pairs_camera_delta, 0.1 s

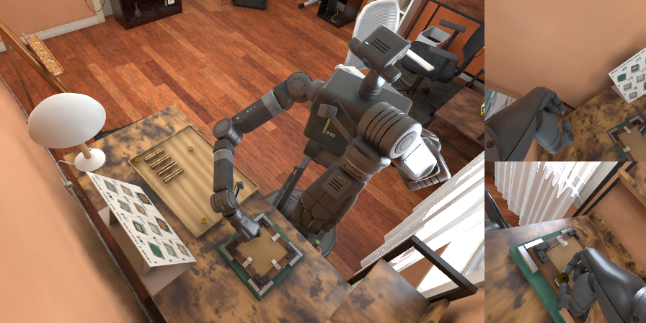R 19 281 1147, -9 59 81, 90 40 -19, 9, tips 17 29 106, 18 64 108, 7 43 66, -10 40 59, -21 40 53. L 130 107 586, -8 59 81, 75 -50 44, 6, tips 17 -32 106, 18 -62 108, 6 -43 74, -10 -41 66, -22 -39 59. Base. Camera 1145, 8 -59 -81

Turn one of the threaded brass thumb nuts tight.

R: position x=-1 y=+0 z=+2 rotation rx=-2.7 ry=+16.4 rz=+21.9 grip=-9 thumb thumb_x=+1 thumb_y=+7 thumb_z=-3 index index_x=+2 index_y=-10 index_z=-5 middle middle_x=+0 middle_y=+1 middle_z=-1 ring ring_x=+0 ring_y=+1 ring_z=-1 little little_x=+0 little_y=+1 little_z=-1 | L: position x=+0 y=-1 z=+0 rotation rx=-0.1 ry=+0.0 rz=+0.0 grip=-1 thumb thumb_x=+0 thumb_y=+0 thumb_z=+1 index index_x=+0 index_y=+0 index_z=+0 middle middle_x=+0 middle_y=+0 middle_z=+0 ring ring_x=+0 ring_y=+0 ring_z=+0 little little_x=+0 little_y=+0 little_z=+0 | base forward=+0 left=+0 turn_left=+0.0
